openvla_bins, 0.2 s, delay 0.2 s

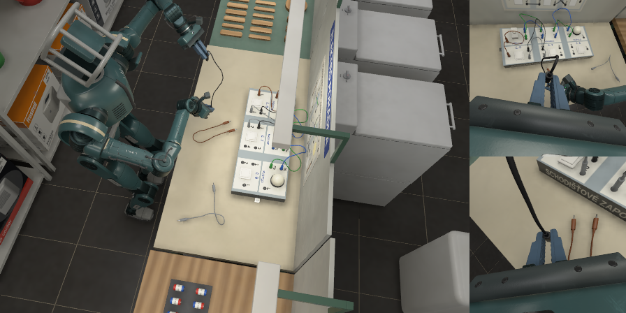R -119 -236 1776, 48 -7 88, 67 67 -31, 11. L -127 -433 1547, 57 66 48, -50 75 -43, 11. Base. Camera 1572, 3 -47 -88

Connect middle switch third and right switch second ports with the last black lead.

118 155 99 129 120 146 0 133 136 153 128 119 145 0 128 128 128
